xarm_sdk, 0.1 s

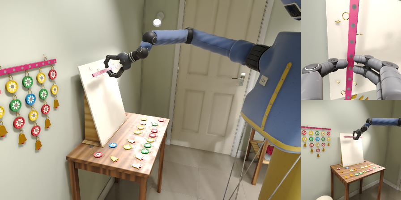R 941 -469 445, 83 -26 -49, -46 15 -87, 13, tips 0 -19 158, 15 16 160, -15 16 160. Base. Camera 771 805 720, -9 -93 -35, -100 7 6
arm.set_servo_cartesian([941.3, -468.8, 444.9, -119.3, 0.4, -107.6])
arm.set_gripper_position(72)
arm.move_thumb(0.0, -19.2, 158.4)
arm.move_index(15.2, 16.2, 159.9)
arm.move_middle(-15.2, 16.2, 159.9)
base.move(0.0, 0.0, 0.0)

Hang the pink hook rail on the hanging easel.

arm.set_servo_cartesian([946.6, -470.3, 450.4, -119.5, 0.3, -107.6])
arm.set_gripper_position(52)
arm.move_thumb(0.0, -17.9, 157.3)
arm.move_index(15.2, 15.3, 159.3)
arm.move_middle(-15.2, 15.3, 159.3)
base.move(0.0, 0.1, 0.0)
